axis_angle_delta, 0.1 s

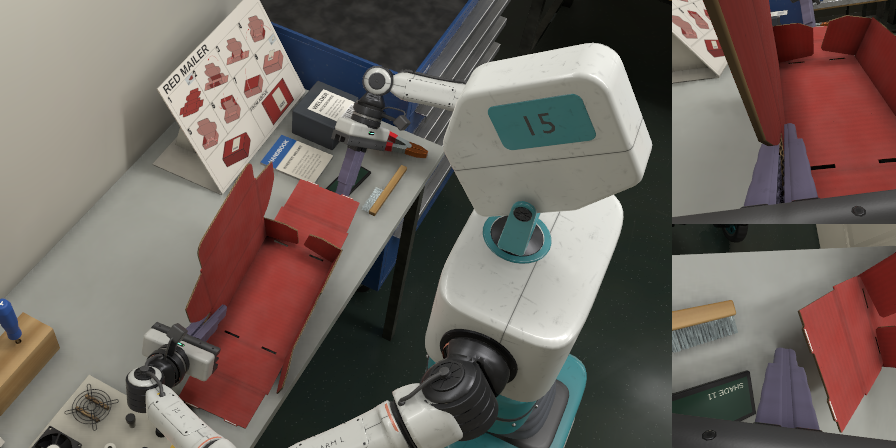R 471 -271 41, -4 65 -76, 39 71 59, 0. L 539 112 56, 6 -93 -37, -100 -6 0, 3. Base. Camera -9 868 1477, 25 -58 -78, -89 -46 6

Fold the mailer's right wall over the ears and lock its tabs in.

right position: 0.1 2.8 -1.0; rotation: 0.26 -0.67 0.69 8.7
left position: 0.0 -0.1 -0.2; rotation: 0.98 -0.03 0.19 0.4; gripper: 0.0
base: 0.0 0.0 0.0
